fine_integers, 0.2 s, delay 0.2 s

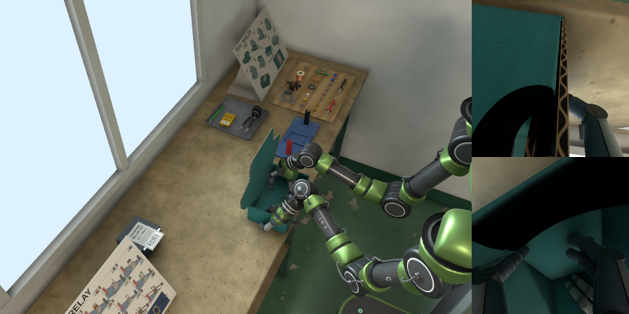R 616 -164 822, 5 34 -94, -96 29 5, 58, tips 0 -43 145, 12 34 146, -12 32 146. L 608 -8 828, 54 -2 -84, -6 100 -7, 9, tips 0 11 143, 12 -15 146, -12 -16 147. Base. Camera 249 864 2243, 32 -58 -75, -88 -48 0
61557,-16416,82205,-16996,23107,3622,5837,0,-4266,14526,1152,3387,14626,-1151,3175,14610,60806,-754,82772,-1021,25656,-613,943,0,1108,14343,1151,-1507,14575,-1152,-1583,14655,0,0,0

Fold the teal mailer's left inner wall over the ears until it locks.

61221,-16414,81242,-17035,23278,3902,3060,0,-2850,14390,1152,2912,14586,-1151,2890,14575,61250,-894,82750,-858,24474,86,812,0,1069,14322,1152,-1307,14574,-1152,-1539,14639,-17,-6,-4
